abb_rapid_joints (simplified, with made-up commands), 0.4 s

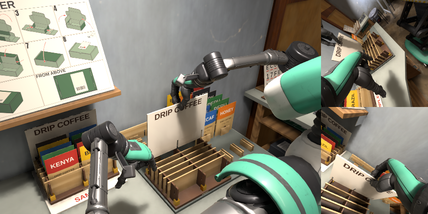R joints 120 19 -87 104 -113 91 -95, 503 46 279, 12 -1 -99, 99 -2 12, 0, tips 15 39 123, 23 53 125, 7 53 125, -10 43 56, -21 40 52. L joints 77 95 -59 122 126 -72 -69, 385 285 184, 17 0 -98, 0 100 0, 72, tips 15 13 123, 15 -105 124, 6 -44 75, -10 -40 66, -21 -39 59. Torso joints 210. Base. Camera -143 596 784, 69 -50 -52, -58 -81 2
T_ROB_R: MoveAbsJ [119.6,19.2,-86.9,103.9,-113.0,91.5,-95.4], v10, fine, tool0;
T_ROB_R: g_MoveTo 0.0;
T_ROB_R: Set_thumb [15.1,39.0,123.4];
T_ROB_R: Set_index [23.2,52.9,124.7];
T_ROB_R: Set_middle [6.8,53.0,124.6];
T_ROB_R: Set_ring [-10.0,43.1,56.1];
T_ROB_R: Set_little [-21.0,40.2,52.4];
T_ROB_L: MoveAbsJ [77.5,94.8,-59.2,121.5,125.8,-72.0,-69.1], v10, fine, tool0;
T_ROB_L: g_MoveTo 72.1;
T_ROB_L: Set_thumb [15.0,12.5,122.9];
T_ROB_L: Set_index [15.4,-105.5,123.8];
T_ROB_L: Set_middle [6.1,-43.8,74.7];
T_ROB_L: Set_ring [-10.0,-40.1,65.7];
T_ROB_L: Set_little [-21.3,-39.0,59.1];
Set_torso [209.7];
Set_base [0.0,0.0,0.0];

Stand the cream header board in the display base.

T_ROB_R: MoveAbsJ [118.4,19.6,-88.1,104.9,-114.4,90.6,-94.4], v40, fine, tool0;
T_ROB_R: g_MoveTo 0.3;
T_ROB_R: Set_thumb [16.2,55.9,116.5];
T_ROB_R: Set_index [21.5,44.3,121.9];
T_ROB_R: Set_middle [5.3,45.5,120.4];
T_ROB_R: Set_ring [-10.1,43.2,55.6];
T_ROB_R: Set_little [-20.6,40.4,52.5];
T_ROB_L: g_MoveTo 72.0;
T_ROB_L: Set_thumb [15.0,12.6,123.2];
T_ROB_L: Set_index [15.7,-105.2,123.5];
T_ROB_L: Set_middle [6.1,-43.8,74.6];
T_ROB_L: Set_ring [-10.1,-40.3,64.9];
T_ROB_L: Set_little [-21.0,-39.0,59.1];
Set_base [0.1,0.0,0.0];
